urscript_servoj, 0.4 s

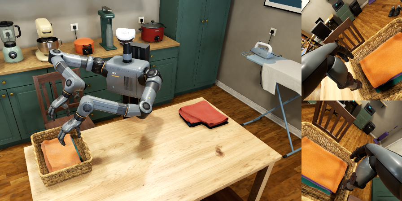R joints 93 81 -89 131 65 -89 113, 542 -222 1001, 0 0 -100, 76 -65 0, 74, tips 16 2 124, 28 92 125, 6 92 125, -17 92 121. L joints 68 23 -43 79 54 -75 16, 685 -46 997, 1 0 -100, -76 65 -1, 71, tips 16 -3 123, 28 -91 125, 6 -91 124, -17 -91 121. Torso joints 597. Base. Camera 1533 721 1915, -80 -29 -53, -36 93 3
servoj([1.6194, 1.4105, -1.5577, 2.2924, 1.1315, -1.5493, 1.9661]) # right
rq_move(59) # right
set_thumb([0.016, 0.002, 0.124]) # right
set_index([0.028, 0.092, 0.125]) # right
set_middle([0.006, 0.092, 0.125]) # right
set_ring([-0.017, 0.092, 0.121]) # right
servoj([1.1856, 0.4007, -0.7436, 1.3761, 0.9374, -1.3090, 0.2753]) # left
rq_move(67) # left
set_thumb([0.016, -0.003, 0.123]) # left
set_index([0.028, -0.091, 0.125]) # left
set_middle([0.006, -0.091, 0.124]) # left
set_ring([-0.017, -0.091, 0.121]) # left
set_torso([0.597])
set_base([0.000, 0.000, 0.0000])

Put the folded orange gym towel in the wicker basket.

servoj([1.6762, 1.3837, -1.5595, 2.3244, 1.1870, -1.5615, 1.9720]) # right
rq_move(0) # right
set_thumb([0.017, -0.013, 0.122]) # right
set_index([0.029, 0.106, 0.124]) # right
set_middle([0.006, 0.107, 0.125]) # right
set_ring([-0.018, 0.107, 0.121]) # right
servoj([1.1153, 0.4965, -0.7005, 1.5430, 0.9304, -1.3846, 0.3398]) # left
rq_move(0) # left
set_thumb([0.017, 0.013, 0.121]) # left
set_index([0.029, -0.107, 0.124]) # left
set_middle([0.006, -0.107, 0.124]) # left
set_ring([-0.018, -0.107, 0.121]) # left
set_base([0.000, 0.000, -0.0002])
